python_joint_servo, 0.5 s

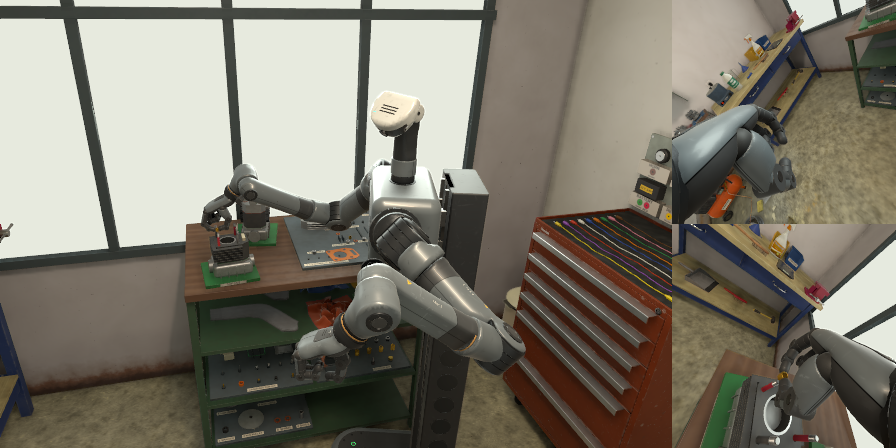R joints 27 35 -13 104 26 -84 24, 642 -273 192, 3 -3 -100, 100 3 2, 0, tips 17 34 107, 25 55 109, 6 45 63, -14 43 57. L joints -48 37 77 138 98 -92 -20, 220 510 284, 0 0 -100, -98 19 0, 10, tips 18 -28 107, 26 -65 109, 6 -44 75, -13 -40 67. Torso joints 727. Camera 156 1247 957, 5 -90 -43, -100 -6 2
right.servo_j([0.477, 0.604, -0.223, 1.818, 0.459, -1.473, 0.419])
right.gripper.move(0.000)
right.move_thumb(0.017, 0.034, 0.107)
right.move_index(0.025, 0.055, 0.109)
right.move_middle(0.006, 0.045, 0.063)
right.move_ring(-0.014, 0.043, 0.057)
left.servo_j([-0.831, 0.645, 1.351, 2.417, 1.716, -1.611, -0.341])
left.gripper.move(0.010)
left.move_thumb(0.018, -0.028, 0.107)
left.move_index(0.026, -0.065, 0.109)
left.move_middle(0.006, -0.044, 0.075)
left.move_ring(-0.013, -0.040, 0.067)
torso.move(0.727)

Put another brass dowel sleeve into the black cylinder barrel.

right.servo_j([0.458, 0.602, -0.218, 1.813, 0.461, -1.453, 0.413])
right.move_thumb(0.019, 0.041, 0.105)
right.move_index(0.024, 0.048, 0.104)
right.move_middle(0.006, 0.045, 0.064)
right.move_ring(-0.013, 0.043, 0.057)
left.move_thumb(0.018, -0.028, 0.108)
left.move_index(0.025, -0.065, 0.109)
left.move_middle(0.006, -0.044, 0.074)
